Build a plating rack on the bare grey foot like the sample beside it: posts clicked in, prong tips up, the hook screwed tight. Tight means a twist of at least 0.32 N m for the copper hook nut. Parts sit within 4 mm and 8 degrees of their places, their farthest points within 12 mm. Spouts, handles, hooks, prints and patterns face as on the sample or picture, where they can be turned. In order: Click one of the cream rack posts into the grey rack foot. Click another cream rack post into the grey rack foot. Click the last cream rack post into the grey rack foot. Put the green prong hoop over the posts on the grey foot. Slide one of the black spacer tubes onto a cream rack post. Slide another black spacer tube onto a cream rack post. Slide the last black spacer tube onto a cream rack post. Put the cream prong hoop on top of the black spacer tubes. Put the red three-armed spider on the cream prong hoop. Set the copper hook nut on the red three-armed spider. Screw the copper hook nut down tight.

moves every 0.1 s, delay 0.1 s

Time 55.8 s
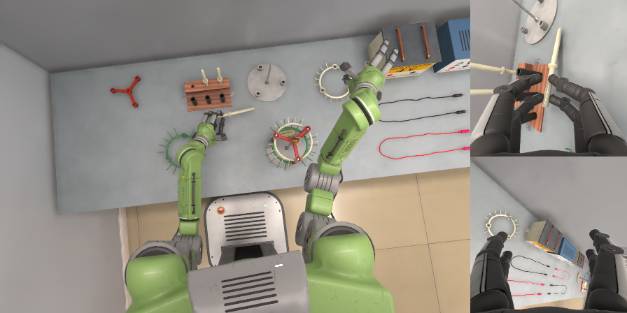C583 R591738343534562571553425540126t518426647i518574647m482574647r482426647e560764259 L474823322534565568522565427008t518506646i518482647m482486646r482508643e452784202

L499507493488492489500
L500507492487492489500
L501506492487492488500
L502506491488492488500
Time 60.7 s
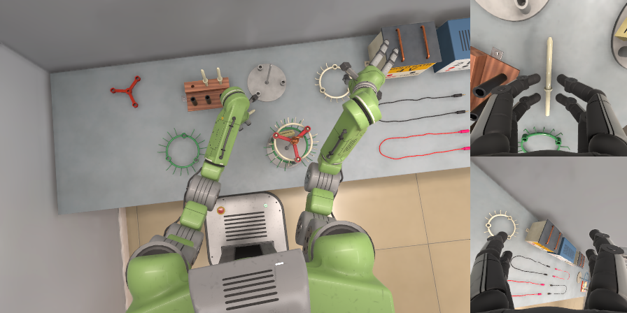C583 R592738344534562571553425540126t518426647i518574647m482574647r482426647e560765260 L494821323501600501556500417025t518520647i518479647m482479646r482521647e467765249

hold
hold
hold
L500505499500501500500
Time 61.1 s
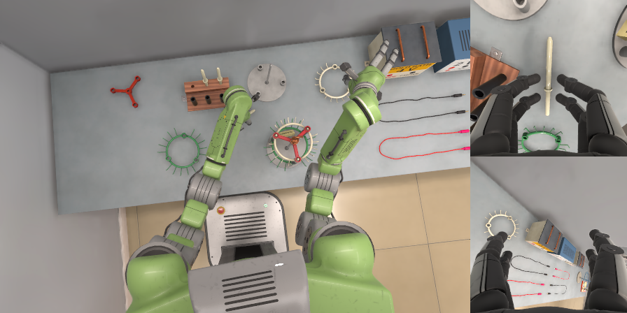C583 R591738343534562571553425540126t518426647i518574647m482574647r482426647e560765260 L494821323500600500556500417025t518520647i518479647m482479646r482521647e468764250

L500511499
L499516499
L499517500500500500500
L499517499
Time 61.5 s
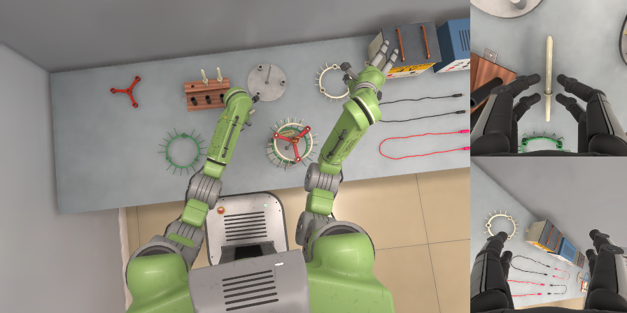C583 R592738343534562571553425540126t518426647i518574647m482574647r482426647e561765260 L494826324500600500555500416025t518520647i518479647m482479646r482521647e468765251

L499514499
L499511499
L499509498
L500505499
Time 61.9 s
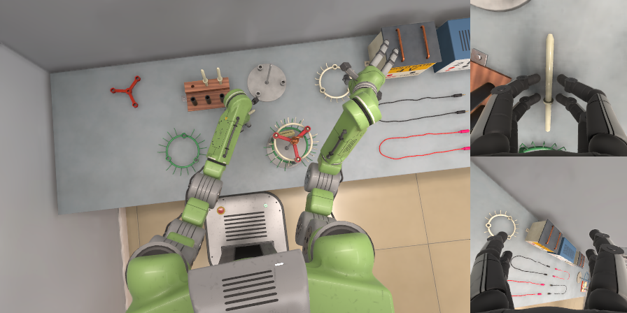C583 R592738343534562571553425540126t518426647i518574647m482574647r482426647e561765260 L494832324500600500555500417025t518520647i518479647m482479646r482521647e468766251

hold
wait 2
Lm500514497r500485497
Lm500518493r500482493
Lm500518493r500482493
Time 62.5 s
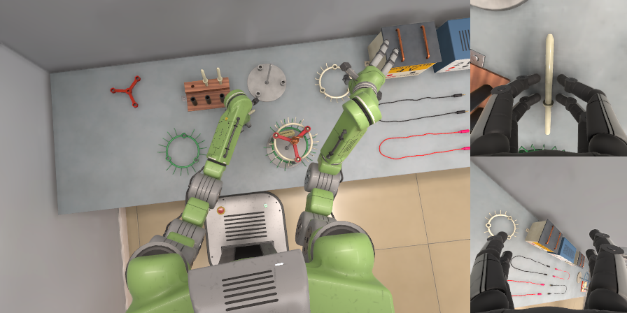C583 R592738343534562571553425540126t518426647i518574647m482574647r482426647e561765260 L494833324500600500555500416025t518520647i518479647m482481646r482519646e468767251

Lm500517491r500483491
L499499499m500517491r500483491
hold
hold
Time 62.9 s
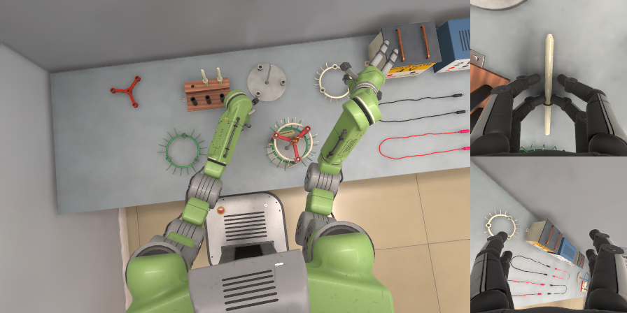C583 R592738343534562571553425540126t518426647i518574647m482574647r482426647e561765260 L494833324500600500555500416025t518520647i518479647m482489643r482510644e468767251

Lm500516492
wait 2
L499493499
L499486498
L499477498
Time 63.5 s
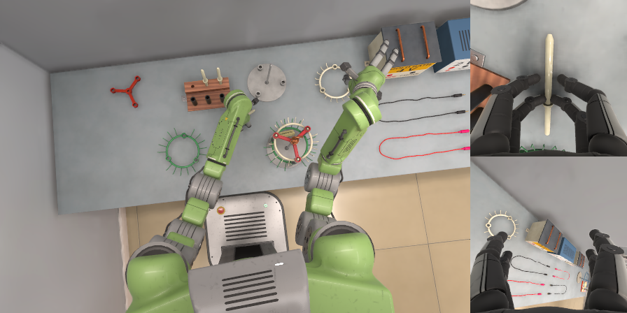C583 R592738343534562571553425540126t518426647i518574647m482574647r482426647e561765260 L494833324500600500555500417025t518520647i518479647m482489643r482510643e468767251

L499470499501500499500
L500470501504499495500
L501474502507499491500
L502480503510498488500
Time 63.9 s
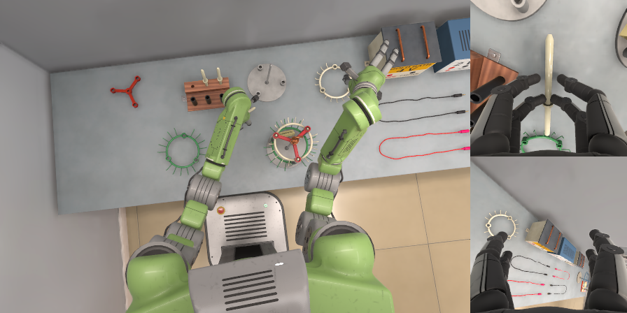C583 R592738343534562571553425540126t518426647i518574647m482574647r482426647e561765260 L494822324503600503555501417025t518520647i518479647m482489643r482510643e467765249

L503483504511498487500
L503486505512498486500
L504487507512498486500
L505488507512497487500
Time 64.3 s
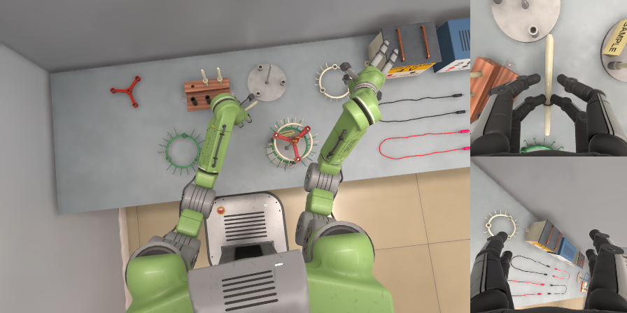C583 R591738343534562571553425540126t518426647i518574647m482574647r482426647e561765260 L496814326521596519558503419025t518520647i518479647m482489643r482510643e462768242

L506488508512497487500
L507489508512498486500
L507489509512498486500
L507490510512498486500
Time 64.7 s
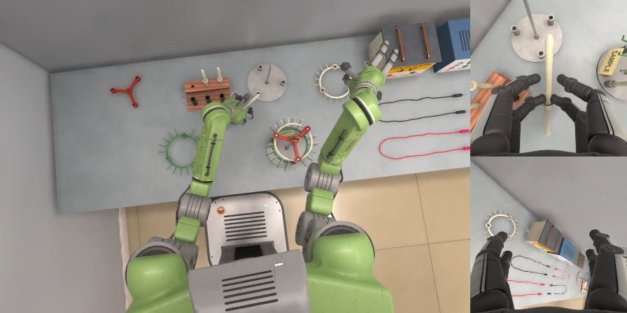C583 R592738343534562571553425540126t518426647i518574647m482574647r482426647e561765260 L500809331538586535562505422025t518520647i518479647m482489643r482510643e459773235

L507490510512498486500
L507491510512497486500
L508491510512497486500
L508492510512498486500
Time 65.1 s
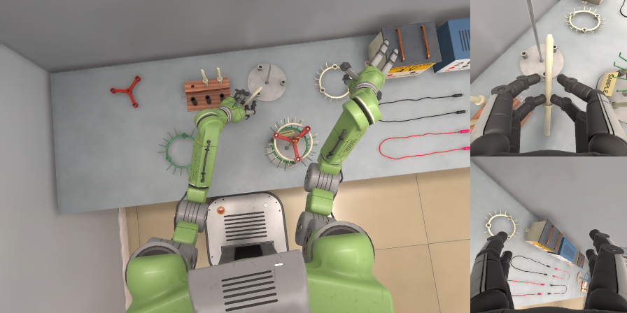C583 R591738343534562571553425540126t518426647i518574647m482574647r482426647e561765260 L503805336552569550566505425025t518520647i518479647m482489643r482510643e457777230

L508492510513498486500
L507494510513497486500
L507495509512497486500
L507495509512498486500
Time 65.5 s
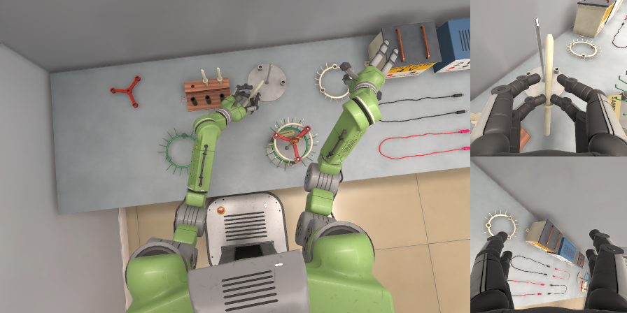C583 R591738343534562571553425540126t518426647i518574647m482574647r482426647e561765260 L507802341562547563569505428025t518520647i518479647m482489643r482510643e455780226

L508495509512498486500
L507497509512498486500
L507499508512498487500
L506500507512497487500
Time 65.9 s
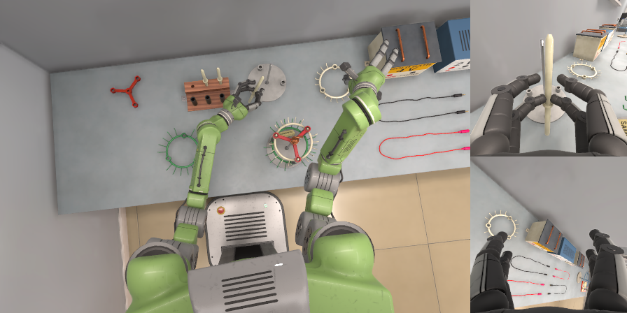C583 R591738343534562571553425540126t518426647i518574647m482574647r482426647e561765260 L511799346567523571572502431025t518520647i518479647m482489643r482510643e455783225

L505501506512497487500
L503502503509498490500
L501500502506499494500
L500499500503499497500
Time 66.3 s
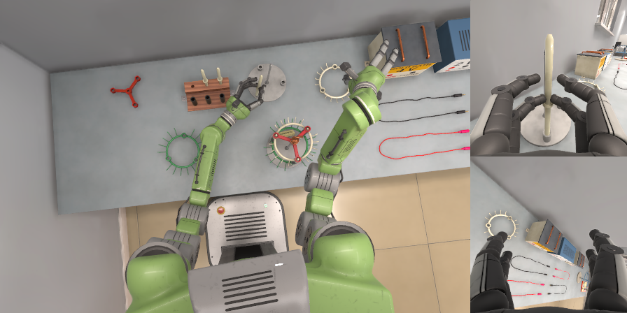C583 R591738343534562571553425540126t518426647i518574647m482574647r482426647e561765260 L513800349566500575575500434025t518520647i518479647m482489643r482510643e456786227

hold
hold
hold
hold
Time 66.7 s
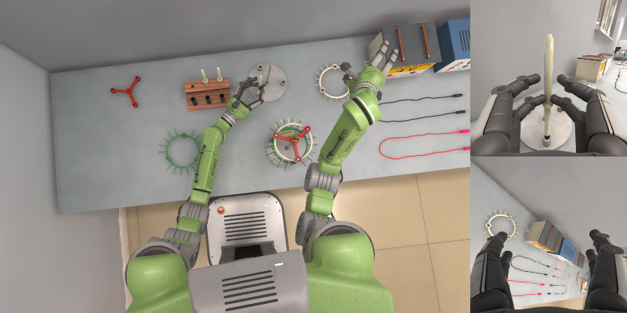C583 R591738343534562571553425540126t518426647i518574647m482574647r482426647e561765260 L513800349565496576576500435025t518520647i518479647m482489643r482510643e457786228

hold
L500502500501501500500
L500506500
L500509499501500500500
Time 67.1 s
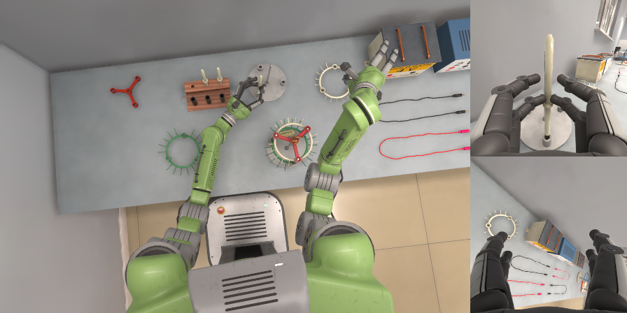C583 R591738343534562571553425540126t518426647i518574647m482574647r482426647e561765260 L513800349566496575575500434025t518520647i518479647m482489643r482510643e457786228

L500510499
L500511499
L499509499
L499509499
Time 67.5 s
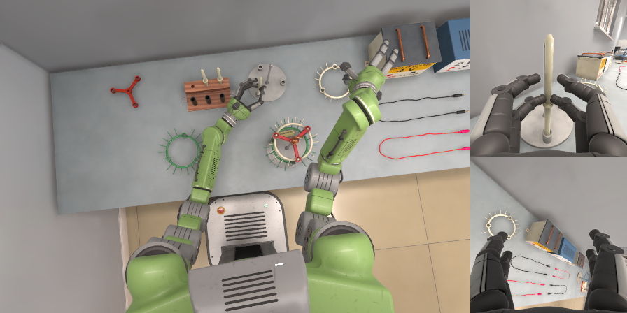C583 R591738343534562571553425540126t518426647i518574647m482574647r482426647e561765260 L513805350566495575575501434025t518520647i518479647m482489643r482510643e457786229

L499507499
L500503499
hold
hold
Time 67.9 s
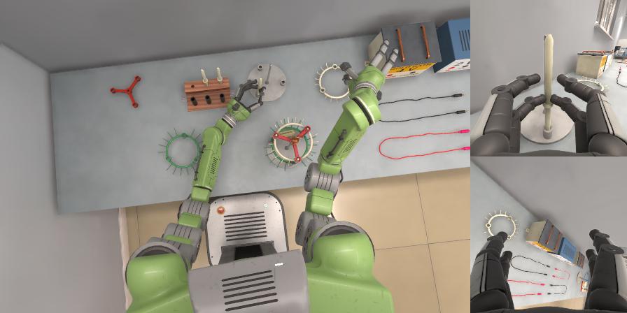C583 R591738343534562571553425540126t518426647i518574647m482574647r482426647e561765260 L513808349566495575575501434025t518520647i518479647m482489643r482510643e457786230

hold
L499501499
L499503499
L500505499499500499500
L500507499
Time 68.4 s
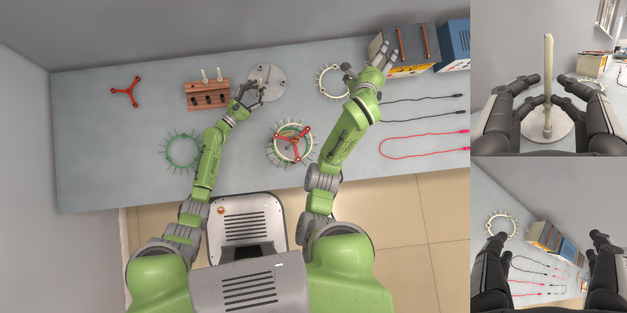C583 R591738343534562571553425540126t518426647i518574647m482574647r482426647e561765260 L513808350566495575575501434025t518520647i518479647m482489643r482510643e457786231

L499509499
L499511499
L499513498
L499515497
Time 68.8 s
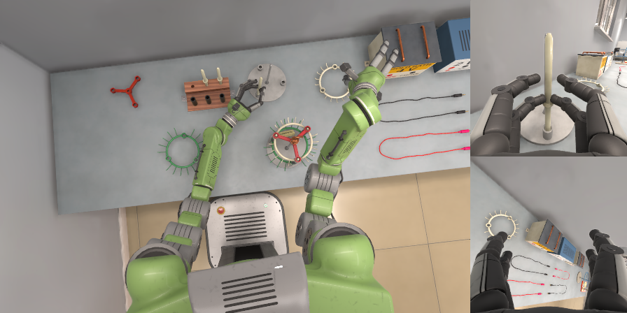C583 R591738343534562571553425540126t518426647i518574647m482574647r482426647e560765260 L514809350566494575575500434025t518520647i518479647m482489643r482510643e458786232

L499517497
L499519497
L499521496
L499522496
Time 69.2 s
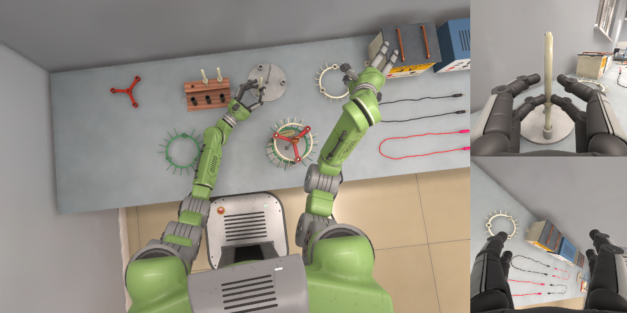C583 R591738343534562571553425540126t518426647i518574647m482574647r482426647e560765260 L514809350566493575575500434025t518520647i518479647m482489643r482510643e458785234

L499525496
L500501501499500500500
L499501500499500500500
hold
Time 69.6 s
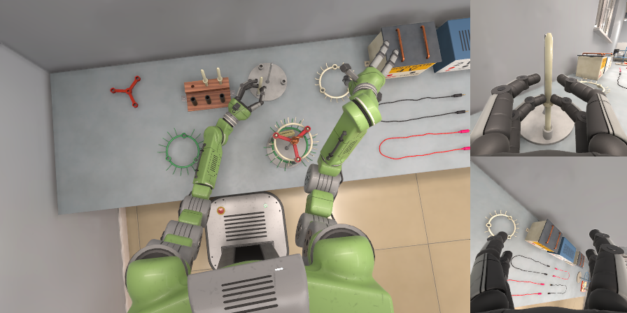C583 R591738343534562571553425540126t518426647i518574647m482574647r482426647e560765260 L514809351566492575575500434025t518520647i518479647m482489643r482510643e458785234

L499503500
hold
hold
Lm500493499r500506499
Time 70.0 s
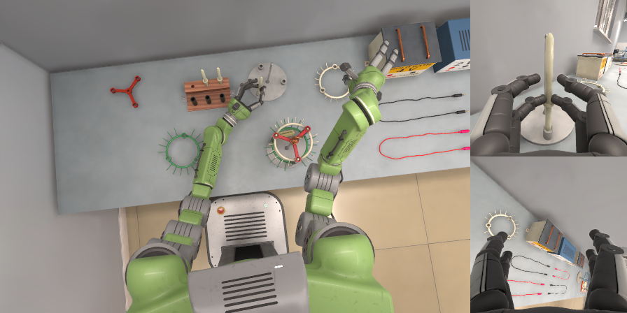C583 R591738343534562571553425540126t518426647i518574647m482574647r482426647e560765260 L514809351566492575575500434025t518520647i518479647m482490642r482511643e458785234

Lm500492498r500508498
Lm500492498r500508498
Lm500491498r500508498
Lm500491501r500511500
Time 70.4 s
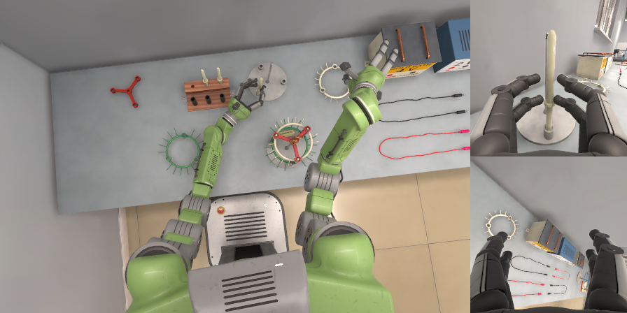C583 R591738344534562571553425540126t518426647i518574647m482574647r482426647e561765260 L514809351566492575575500434025t518520647i518479647m482483640r482517641e458785234

Lm500494502r500514502
Lm500498503r500507503
Lm500502503r500497503
Lm500503503r500493503
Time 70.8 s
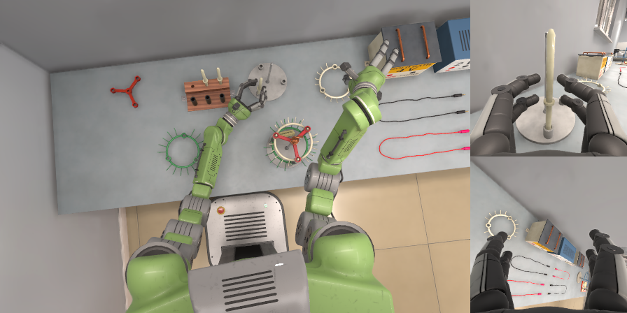C583 R592738343534562571553425540126t518426647i518574647m482574647r482426647e561765260 L514810351566492575575500434025t518520647i518479647m482477642r482529643e458785234

Lm500502503r500494503
Lm500501503
Lr500498501
L499499498m500500501r500499501
L496496495m500501501r500498501
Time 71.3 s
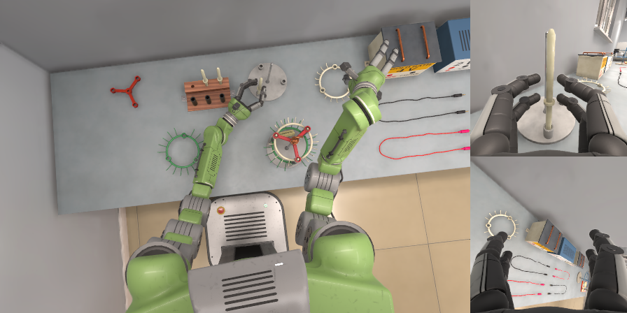C583 R591738343534562571553425540126t518426647i518574647m482574647r482426647e561765260 L514810351566492575575500434025t518520647i518479647m482478646r482522646e458785234

L493492491m500501500r500499500
L488487486
L483483481500500500500
L477481479498499502500
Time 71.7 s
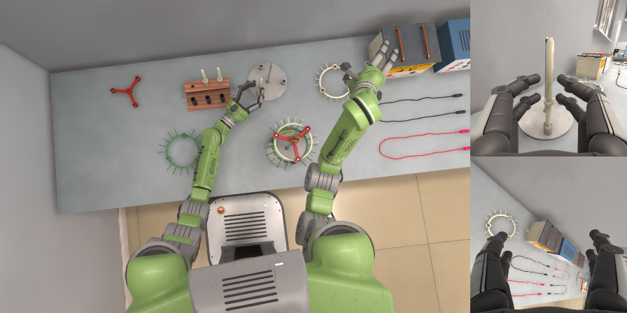C583 R592738343534562571553425540126t518426647i518574647m482574647r482426647e561765260 L511807348566493575575500434025t518520647i518479647m482479647r482521647e456787229

L471481481495499504500
L462484486491498507500
L455488492488497508500
L451493498488497509500
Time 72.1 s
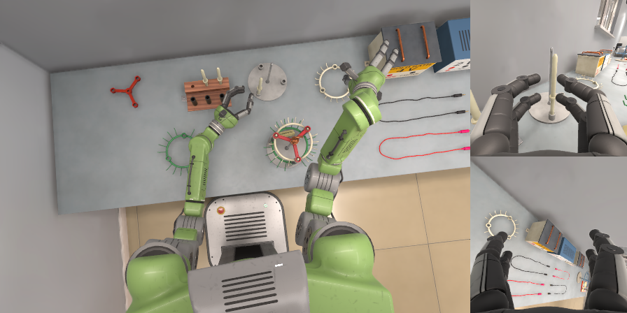C583 R591738343534562571553425540126t518426647i518574647m482574647r482426647e561765260 L499800340565502576576500435025t518520647i518479647m482480647r482521646e453788216

L449496502488497509500
L449499506487496510500
L450500509487496510500
L454501513486497510500
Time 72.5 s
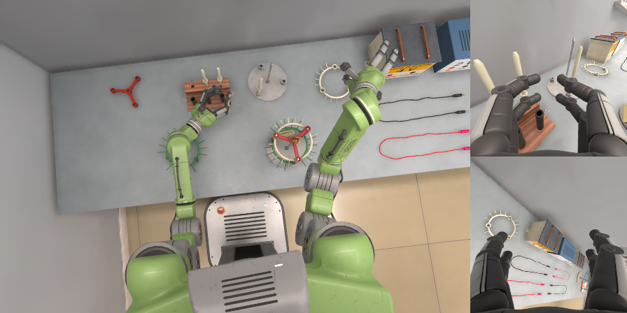C583 R591738343534562571553425540126t518426647i518574647m482574647r482426647e561765260 L478799341559525577579499439025t518520647i518479647m482480647r482521646e451786216

L458502516486497510500
L468504518487497510500
L478505518489497509500
L489504514492497506500
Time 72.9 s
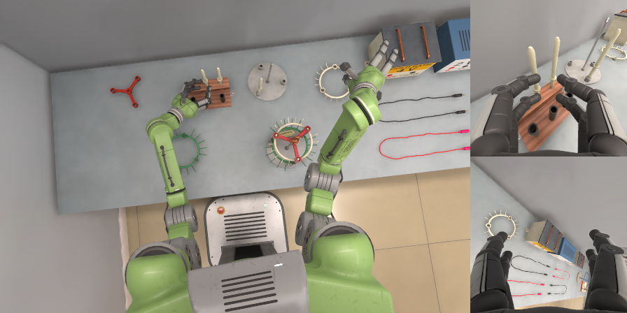C583 R591738343534562571553425540126t518426647i518574647m482574647r482426647e561765260 L460801348551547572582499443025t518520647i518479647m482480647r482521646e447782228

L496502509495498504500
L499500504
hold
hold
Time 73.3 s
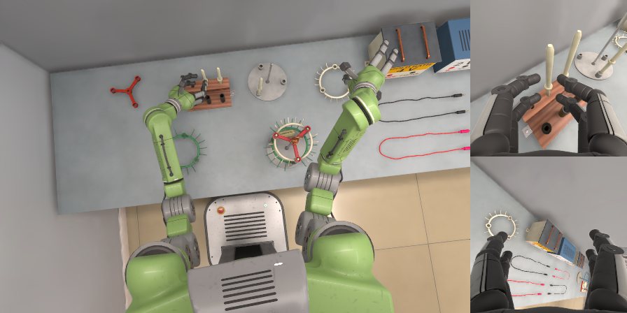C583 R591738343534562571553425540126t518426647i518574647m482574647r482426647e561765260 L457802352546556569583500445025t518520647i518479647m482480647r482521646e446779234

hold
L503503503
L506507508
L510510514
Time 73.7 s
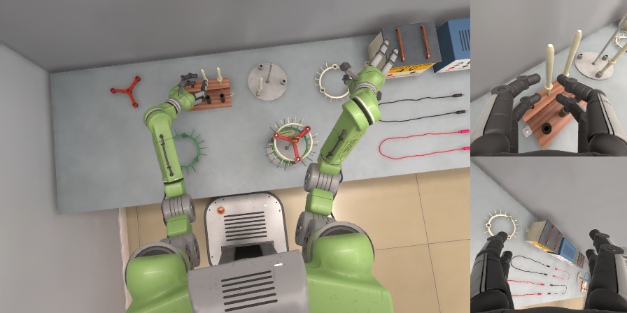C583 R591738343534562571553425540126t518426647i518574647m482574647r482426647e561765260 L457803353546556569583500445025t518520647i518479647m482480647r482521646e446779235

L512512517
L511511514
L507507509
L503503504
